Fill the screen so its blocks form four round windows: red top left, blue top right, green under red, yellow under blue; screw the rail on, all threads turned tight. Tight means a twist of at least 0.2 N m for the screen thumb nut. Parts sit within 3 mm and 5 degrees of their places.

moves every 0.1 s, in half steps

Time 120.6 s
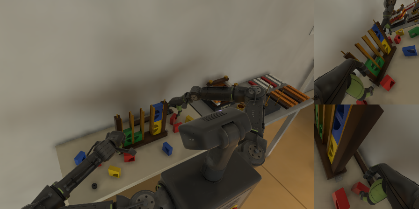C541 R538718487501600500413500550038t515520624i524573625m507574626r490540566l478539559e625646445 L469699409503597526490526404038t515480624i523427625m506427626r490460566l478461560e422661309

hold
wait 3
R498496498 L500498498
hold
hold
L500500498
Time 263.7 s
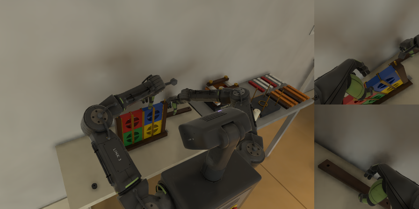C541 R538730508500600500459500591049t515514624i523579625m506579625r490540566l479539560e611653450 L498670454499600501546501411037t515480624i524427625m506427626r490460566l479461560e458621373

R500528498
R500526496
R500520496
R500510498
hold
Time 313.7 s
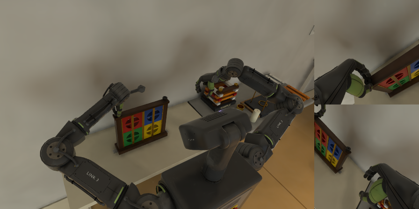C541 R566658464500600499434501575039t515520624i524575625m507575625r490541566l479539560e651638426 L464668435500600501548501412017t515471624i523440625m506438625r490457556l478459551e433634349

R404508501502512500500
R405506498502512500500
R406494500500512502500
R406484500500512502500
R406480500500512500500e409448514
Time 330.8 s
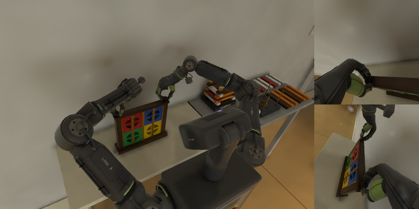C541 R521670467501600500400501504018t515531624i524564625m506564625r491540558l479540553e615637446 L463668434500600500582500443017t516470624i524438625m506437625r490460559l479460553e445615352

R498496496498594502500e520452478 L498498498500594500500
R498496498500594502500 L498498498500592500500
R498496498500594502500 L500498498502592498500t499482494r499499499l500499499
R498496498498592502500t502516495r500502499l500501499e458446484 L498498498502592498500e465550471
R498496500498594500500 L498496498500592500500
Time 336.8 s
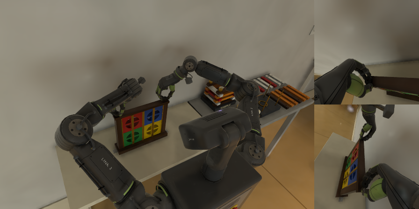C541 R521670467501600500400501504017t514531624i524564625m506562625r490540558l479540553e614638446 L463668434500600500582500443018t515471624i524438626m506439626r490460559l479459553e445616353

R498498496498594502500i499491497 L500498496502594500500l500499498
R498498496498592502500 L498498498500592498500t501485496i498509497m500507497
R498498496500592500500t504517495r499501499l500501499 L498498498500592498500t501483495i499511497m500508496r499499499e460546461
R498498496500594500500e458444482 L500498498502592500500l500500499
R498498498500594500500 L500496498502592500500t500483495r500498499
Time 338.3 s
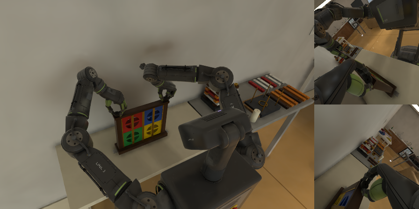C541 R521670466500600500583500555017t513530624i524562625m506562625r490543556l478542551e573615433 L463668434501600500400501498017t516469624i525437626m506438625r490457556l478458551e441643367

hold
Rt506515496i498493498m500496498 Lt500487496i498510497m500508497
R498498500498498500500t502506498i499497499m500498499 L500498498498498502500t500495499i500504499m500503499
R498498500498494500500t500499500i500501500m500501500 L498498498498494502500t501500500i501499500m500499500
R498500500500484500500t500497500i501503500m500503500 L500498498500484502500t501503500i500497500m500497500
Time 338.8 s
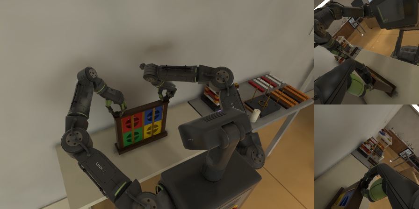C541 R521670466500600500582500557019t513529624i523563625m506562625r490543556l478542551e573615433 L463668434501600500400501496019t515470624i525436626m506437626r490457556l478458551e441643367

R498498498500472500500t501496500i501505500m500505500 L500498498500472502500t500505500i500496500m500496500
R500498496498446500500t501497500i500504500m500504500e542488502 L500498498498446500500t500505500i499495500m500495500r500500503l500501503e467496451
R502498496498418500500i500501500 L502498498498418500500t500503500i499496499m500496499r500501504
R503496494500404500500m500502500r500500501l500500501 L504496496500404500500i499499499m501499499r500502507l501502506
R504496496500402500500t501500500i500501500r500499504l500498504e588506518 L506496495500400500500i500501500e471478422
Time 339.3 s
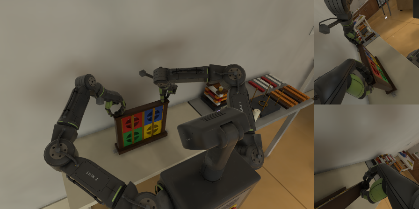C541 R520670466500600500536500593027t513525624i524567625m506567625r490543556l478542551e588613435 L462668434500600500419500441029t515475624i524430625m506431625r490458560l478460554e431642352

R504498498500402500500r500497505l500499503 L504498498500402500500r499500503l500500503
R502498500500404500500r500498506l501498505 L504498500500404500500i500501500r500500502l500500502
R502500500500406500500t501500500r500499503l500500503e580538519 L504498502500406500500r500500502l500500502
R502500500502406500500r500500502l500500503 L504496500500406500500r500501503l501501502
R504498498500406500500r500500502l500500502 L504496498500404500500r500501501e524444504
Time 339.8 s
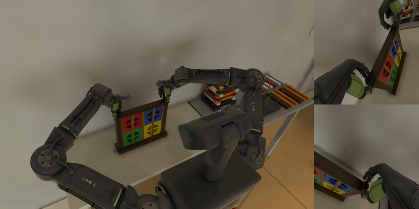C541 R520670466501600500448500585028t515525624i524568625m506568625r490540562l478540557e611621440 L463668434500600500497500400028t515475624i524431625m507432625r490459565l478461559e431631341

R504498500500408500500 L502498500500404500500r500501501
R502498500500408500500r500500502l501500501 L502498500500406500500
R500500500500408500500r500500502l501500501e505576530 L502498500500408498500e548452548
R500498500500408500500r500500502 L500498500500408500500
R502500502502406500500l500499501 L500498498498404500500
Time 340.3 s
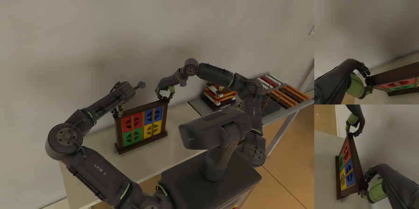C541 R520670466501600499401501514028t515525624i524568625m506568625r490540565l479540559e615638446 L463668434500600500576500435029t515475624i524431625m507432625r490460566l479461559e442618351

R500498498502402500500l500499501 L502498498498400500500e567476570
R500500498502400500500 L502498498500400500500
R500498498502400500500 L500498498500400500500
R500498496502400498500e400500503 L500500496498402498500e560510567
R498498496502416498500 L500500496498418500500
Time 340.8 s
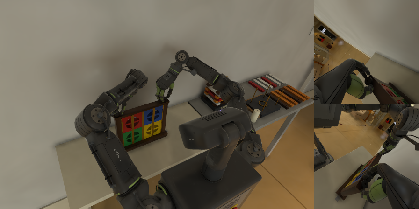C541 R521670467500600500430500428028t515525624i524568625m506568625r490540566l478539560e595644450 L463668434500600500597500524029t515475624i524431625m507432625r490460566l479461559e459615369

R498498496502454500500 L502498496500456500500
L502498496
hold
R502496496
hold
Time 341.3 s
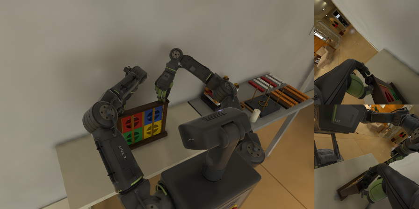C541 R520670466499600500446500416028t515525624i524568625m506568625r490540566l478539560e589643449 L463668434500600500591500542029t515475624i524431625m507432625r490460566l479461559e462617372

Rt500504500i500498500m500497500 Lt500497500i500503500m500503500
R500498498500502498500t500505500i500496500m500495500 Lt500495500i500505500m500504500
Rt500505500 L500498498500502500500i500505500m500504500
R502498498500504500500t500505500i500496500m500495500 L500498496500504500500t500501500i500505500m500504500
Rt501500500i500496500m500499500 L500498496t500501500i500505500m500504500
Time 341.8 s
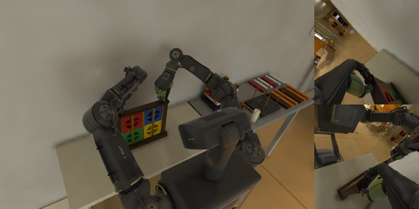C541 R520670466500600500445500417021t515529625i524565625m506564626r490540566l478539560e589643449 L463668434500600500591500541021t515472625i524437625m507436625r490460566l479461559e462617372

R500498496500504500500t501502499i499499500m500499499 L500498498500504500500i500505500m500505500
R500498496500504500500t501509497i499497499m500495498r500501498l501500498 L500498498m499500500
R502498498500506500500t501516495i499495498m500493497r500500497 L502498498500506500500t500493499i499502499m500502499r500499499
R500498498500508500500t501513496i499496498m500495498l501500497 L502498498502508500500t501486497i499504498m500504498r500500497l500500498
R500498498500526500500t502512497i499495498m500495498r500500497 L502498498502526500500t501486497i499505498m500506498l501500497
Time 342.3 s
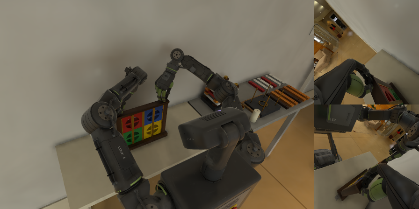C541 R520670466500600500440500420018t514531624i524564625m506563625r490540564l479539558e591643450 L463668434500600500593500536018t516472624i524439625m506438625r490460565l479461559e461616371

R500498496500550502500t502511497i499495499r500500497l501500497e558494501 L500498496500550500500t500489497r500500497
R500498496502576502500r500500497 L500498496500576500500t500488497i499507498m499507498r500500497l501499497
R500496496500594500500 L500498496500596500500r500500497e444494437
R500496496498602500500r500501497l500500498 L500498496502602500500t500487496i498508498m500508497r500500497l500500498
R498496496500604502500t502512497i499494498l500500498e564468480 L500498496502602500500t500485495i498509497r500500497l500500498
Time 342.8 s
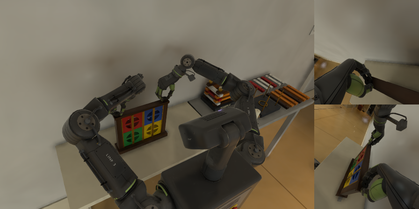C541 R521670467501600500402501481018t515531624i524564625m506563625r490540560l479539554e611640448 L463668435500600500593500464017t516471624i524439626m506438625r490460560l479460555e449615357

R498496496500598502500t502513496m500494498r500501497e546454476 L498498496502598500500t500483495i498510497m500509496l500500498
R498496496498594502500t502515496i498493498l500501498 L498498496500594498500r500499498l500499498
R498498496498594502500t502517495m500493497r500501498 L498498496500592498500t499484495l500499498e449544446
R498498496500594502500 L498498496502592498500r499499498
R498496496500592500500r499501499l500501499e462446483 L498498496502592500500
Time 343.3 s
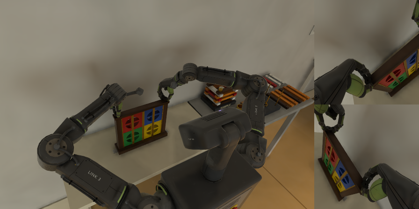C541 R521670466500600500424500565017t514531624i524564625m506562625r490541557l479540551e616628442 L463668434500600500529500404017t516471624i524439626m506438625r490459557l479459552e434626342

R498498498498592500500i499493498r499502499 L496498496500592500500
R498498498498594500500 L496498496500592498500r500498499l500499499
R498498498500596500500e418454481 L496498496500594498500
R498498498500598500500 L494498499500596498500
R498498500498602498500e401468475 L494498499500598498500
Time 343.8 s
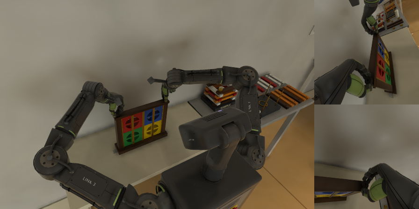C541 R521670466499600500503500600017t513531624i524563625m506562625r490543556l478541551e598615438 L463668434499600500443500418017t517470624i524439626m506438625r490457556l478458551e430639345

R498498500498606498500t505517495m499493498l500501500 L496498498500602498500
R500498500500608498500e398494477 L496498498500606498500t497485495
R500498500498608500500 L496498500498606500500
R500498500498580500500 L498498498498578500500
R500498498498536498500 L498498498498536498500
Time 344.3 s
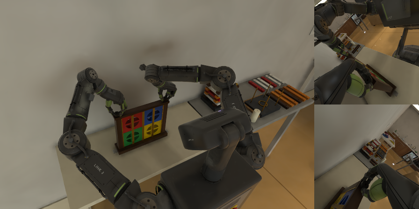C541 R520670466500600500581500558017t513530624i524563625m505562625r490543556l478542551e574615433 L463668434500600500400500495017t516470624i524438626m506437626r490457556l478458551e440643366

R500498498
hold
R500498498500500500500t505516495m500494497 Lt498487496
R500498498500498500500t503508498i499497499m500497499 L498498500500496502500t499494498i499505498m500505498
R500498500498494500500t500499500i500501500m500501500 L498498500500492502500t501500500i500499500m500499500
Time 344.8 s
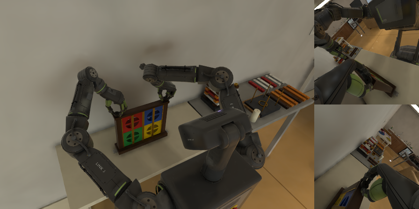C541 R520670466500600501583499555017t513530624i524563625m505562625r490543556l478542551e573615433 L463668434500600501400500499017t515470624i524438626m506437626r490457556l478458551e441643367

R500498500498486500500t500498500i500502500m500502500 L498498500498484500500t500502500i500497500m500498500
R500498498498476500500t500496500i500504500m500504500 L498500500498474500500t500504500i500496500m500496500
R500500498498452500500e536488503 L500500498498450500500t500505500i499496500e470496455
R502500496498422500500i500501500m500502500 L502498498498422500500t500502500
R503496494500406500500t501499500i500501500m500502500r500498502l500499502 L502496496500404500500m500499500
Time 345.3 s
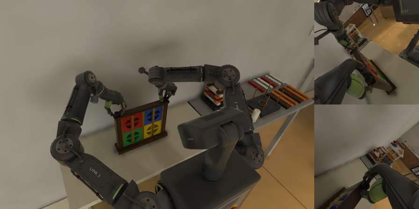C541 R520670467500600500556500583026t513526624i524567625m505566625r490543556l478542551e582613434 L462669434499600500408499461028t515474624i524432626m507432626r490457556l478458551e434643357

R504496496500402500500m501502500r500499504l500499503e588504516 L504496496500400498500e469480422
R502498498500402500500r500498507l501498506 L504498498500402498500i500501499
R502498498500404500500t501500500l501499504 L504498500500404500500
R502500500500406500500r500500504e582536519 L504498502500406500500
R502498500500406500500i500501500r500500502l500500502 L502498500500406498500
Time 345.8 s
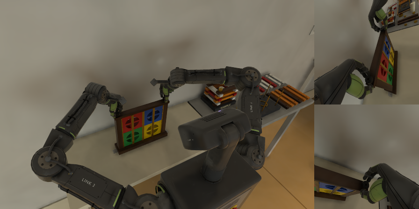C541 R520670466500600500468500595027t514526624i524568625m506568625r490541563l478540556e606618439 L463669434499600500476500403027t515474624i523433625m507431626r490457556l478458551e430635341

R504498500500406500500r500500502 L502498498500404498500i500498500r500500503l500501504e522446500
R504500500500406500500r500500502 L504498500500404500500t500501500m500500499r500501504l500501503
R502498500500408500500r500500502l501500501 L504496500500406500500i500499500r500502507l501502506
R500498500502410500500r500499501l501500501e508572527 L502498500500408500500r500501504l500500503e546452546
R500498500502408500500r500499501e489578531 L500498500500408500500r500499504l500500503
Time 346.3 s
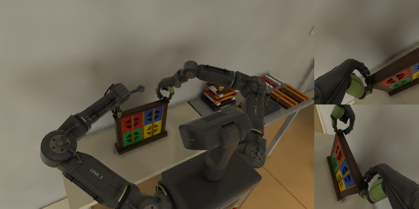C541 R520669466501600500406500535028t515526624i524568625m506568625r490541566l479540558e616634444 L463669434500600500560500420028t515475624i523431625m507431625r490459562l478460556e438621347

R504500502500406500500l500499501 L500498500498404500500r500500502l500500502
R502500498500402500500 L502498498498402500500r500500502
R500500498502400500500 L502498496500400500500e565484570
R498498496502400500500 L500500496500400500500r500501501l501500501e570488568
R498498496502400498500e402498503 L500500498498400500500r500501501e574494564
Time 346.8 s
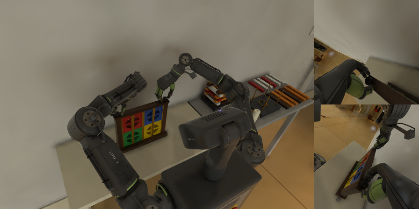C541 R521670466500600500416500446028t515526624i524568625m506568625r490540566l478539559e602644450 L463669434500600500600500501029t515475624i523431625m507431625r490459565l478460558e456614364

R500498496502410498500 L500498498500410500500
R500498496502448500500 L502496498500448500500r500500501l500501501
R500498496502482500500
hold
hold
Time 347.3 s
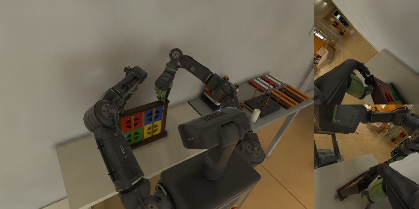C541 R520670466499600500446500416028t515526624i524568625m506568625r490540566l478539559e589644449 L463668434500600500591501542029t515475624i523431625m507431625r490460566l479461560e464615372

hold
Rm500499500 L498500498i500501500m500501500
R500500498500502500500t500504500i500497500m500495500 Lt500497500i500505500m500505500
R500498498500504500500 L500498496500502500500
R500498498500504500500t500504500i500497500m500495500 L500498496500504500500i500505500m500505500
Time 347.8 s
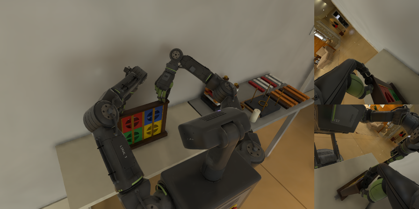C541 R520670466500600500445500416023t515528624i524566625m506565625r490540566l478539559e589644449 L463669434500600500591501541023t516473624i524435625m507435625r490460566l479461560e463615372

R500498498500504500500t500499500i500497500m500495500 Lt499502500i500505500m500505500
R500498496i500497500m501500500 L500498498500504500500i500505500m500505500
R500498496500504500500i500496500m500500499 Lm499500500
R502498498500506500500i500496500e506494499 L502498498502506500500t500494499i500503499m500502499r500500499l500500499
R502498498500510500500t501503500i499500500m500498500 L502498498502512500500t501487498i499505498m500504498r500500497l501500498
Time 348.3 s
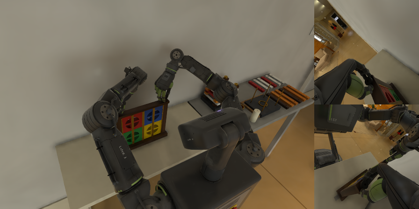C541 R520670466500600500442500419022t515527624i524563625m506563625r490540566l478539559e591643449 L462668434499600500593501538021t515475624i524439626m506438625r490460566l479461559e463615371

R502498498500532500500t501508498i499498499m500496499r500500498l501501499 L502498498500532500500t501489498i499504498l501500497e488488481
R502498498500556500500t501509498r500500497l501501497 L502498498500556500500t501489498i499506498m500505498r500500497
R502496498500580500500i500496499m500495498 L500498498500580500500r500500497l501500497
R500496498500598500500t501509498i500495499r500500497l501500497e587486490 L500498498500596498500t500491498r500500497e442498435
R500496496500602502500t502510497i499494498m499493497r500500497 L500498496502602498500r500500497l500499498
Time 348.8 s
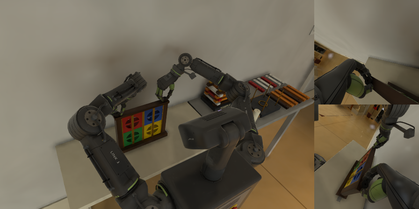C541 R520670466501600500406501465019t514529624i524563625m507563625r490540563l479540556e607642449 L463669434500600499598500479018t516472624i524439625m506439625r490460561l480461555e453613360

R500496496500602502500t502513497i499494498m499492497l500500498e562464478 L500498496502602500500r500500497l500500498
R500496496500598502500t502515496i499493498r500500497l500500498e542450474 L500498496502598500500t500489497m499506498l500500498
R500496496500594502500m500492497l500500498 L500498496502594500500t500487496i498508497m499506497r500499497l500499498e445538443
R500496496500594502500r500501497l500501498 L500498496500592500500t500486496m499507497
R498496496500592502500t503515496l500501498 L500498496500592500500t499486496i498509497l500499499
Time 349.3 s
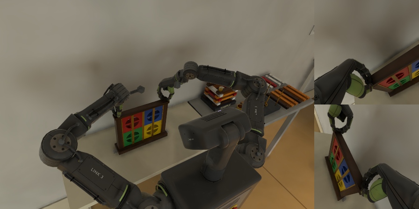C541 R521670466500600500416500554018t514529624i524562625m506562625r490540559l479540553e617629443 L463669434499600500541500409017t516471624i524438625m506439625r491459557l479460552e437621343

R498496496498592500500 L498498496500592498500t499487496r499499499l500499499
R498496496498594500500r500501498l500501498e440448483 L498498496500592498500
R498496496500594500500 L498498496502592498500
R498496496500596500500 L496498496500592498500t498487496r500498499l500499499
R498498498500598500500r500502499e408464482 L496498498500594498500
